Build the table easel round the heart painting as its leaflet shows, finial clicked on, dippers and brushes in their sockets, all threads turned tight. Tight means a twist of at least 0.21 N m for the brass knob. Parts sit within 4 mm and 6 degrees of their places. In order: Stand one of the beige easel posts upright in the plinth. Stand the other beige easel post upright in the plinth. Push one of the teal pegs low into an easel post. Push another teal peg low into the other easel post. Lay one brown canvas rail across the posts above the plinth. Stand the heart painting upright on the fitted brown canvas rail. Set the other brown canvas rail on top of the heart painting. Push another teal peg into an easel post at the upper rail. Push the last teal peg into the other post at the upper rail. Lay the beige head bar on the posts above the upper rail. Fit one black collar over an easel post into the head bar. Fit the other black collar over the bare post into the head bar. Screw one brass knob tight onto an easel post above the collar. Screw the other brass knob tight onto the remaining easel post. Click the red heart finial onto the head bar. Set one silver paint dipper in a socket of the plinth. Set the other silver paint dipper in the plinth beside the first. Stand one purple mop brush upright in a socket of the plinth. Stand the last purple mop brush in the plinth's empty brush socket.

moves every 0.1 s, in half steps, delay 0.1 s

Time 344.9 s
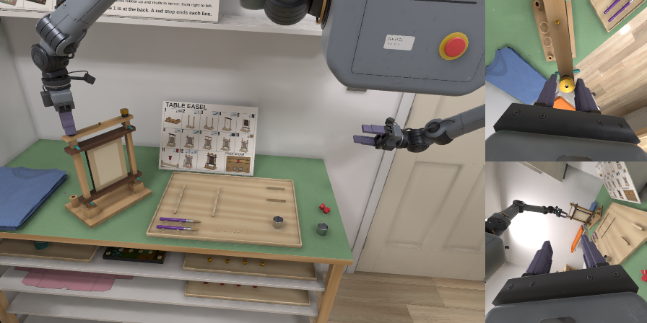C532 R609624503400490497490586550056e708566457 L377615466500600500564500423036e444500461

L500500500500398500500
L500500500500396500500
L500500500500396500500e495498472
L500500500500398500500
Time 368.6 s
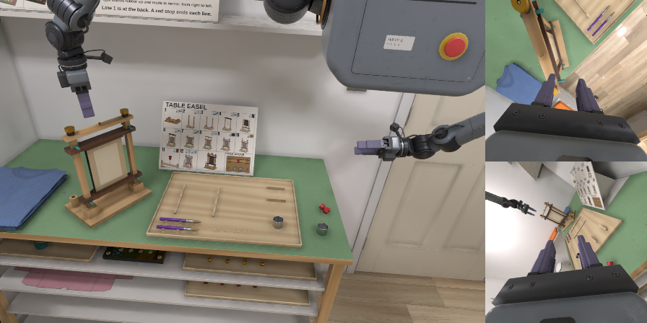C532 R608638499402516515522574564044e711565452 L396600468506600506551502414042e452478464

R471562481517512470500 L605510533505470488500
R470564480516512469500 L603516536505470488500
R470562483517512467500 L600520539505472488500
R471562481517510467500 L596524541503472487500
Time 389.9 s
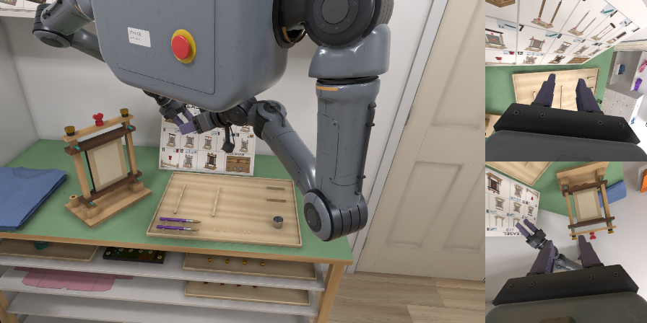C532 R469607465432551552439499421047e548598365 L458645544556581516582446482042e373545489

B513467498
B509476498
B505486499
hold
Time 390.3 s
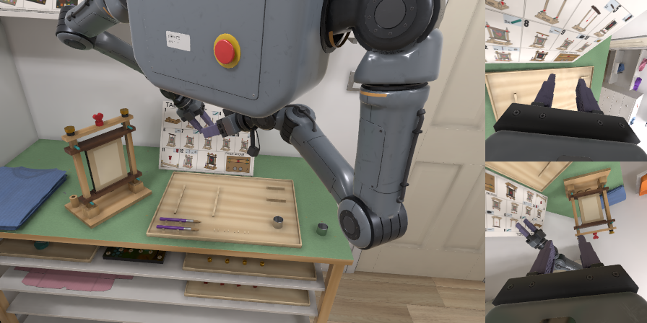C532 R484607462432551552439499421047e564598361 L474645541556581516582446481042e390545487

hold
hold
hold
hold
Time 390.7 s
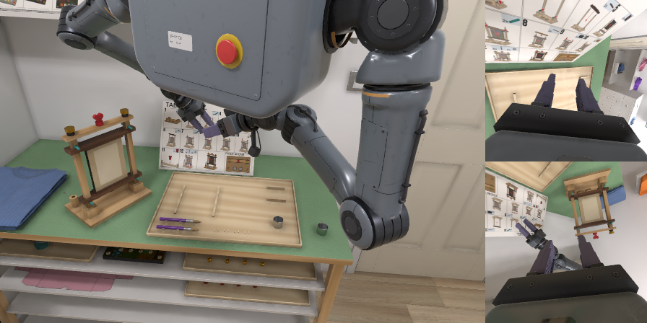C532 R484607462432551552439499421047e565598361 L473645541556581516582446481042e391545486

hold
hold
L505506494496498499500
L514520480488494498500
L529538462480488499500e517530501
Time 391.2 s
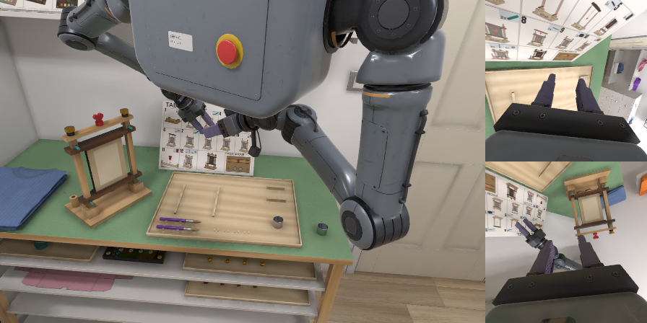C532 R484607462432551552439499421047e565598361 L474646540557581514582445484042e391546486

L545552443473482498500e527542502
L563560427464480499500e537554502
L581566409457480501500e552562507
L600564396453480503500e568566509
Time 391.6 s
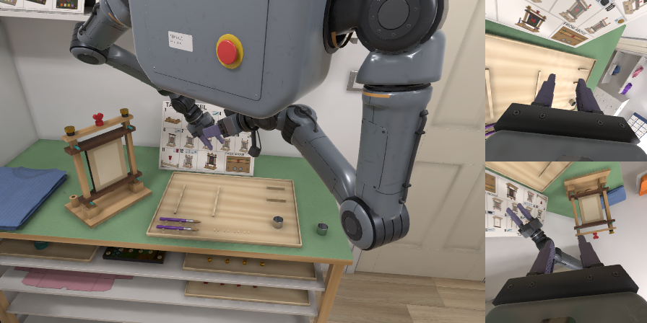C532 R484607462432551552439499421047e565598361 L486658526556583502582444509042e397555486

L610558383451482506500e581564512
L619548373451484512500e594560516
L620536371458488517500e604552519
L616524373462494521500e613542521
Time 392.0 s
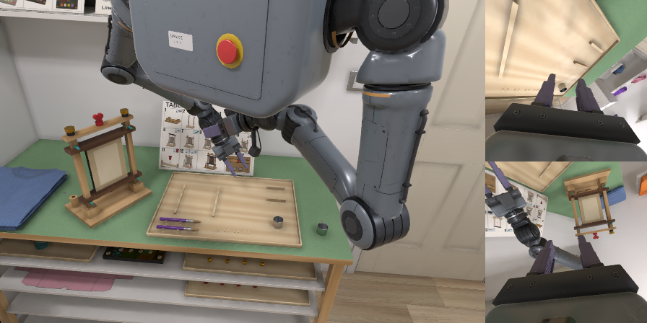C532 R484607462432551552439499421047e565598361 L511670499552583479582458538042e415570489

L603514383470498524500e617532522
L586506397478500526500e614518519
L569502414485502527500e608508517
L555498431491502526500e599500515
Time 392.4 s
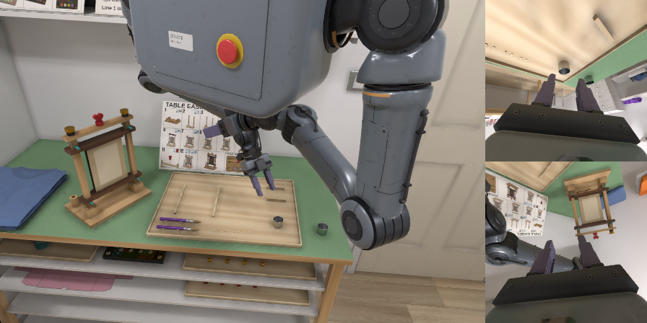C532 R484607462432551552439499421047e565598361 L533673474537585462587483546042e440577493

L539496450496502523500e585494511
L527496465500502518500e569490508
L519498477504502514500e551490504
L510498488504502508500e531494503
